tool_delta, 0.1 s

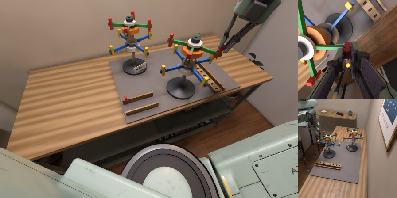R 273 236 416, -16 98 8, 89 18 -42, 12. Base. Camera 537, 0 81 59, 100 0 0

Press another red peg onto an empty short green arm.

R500501510501500500488
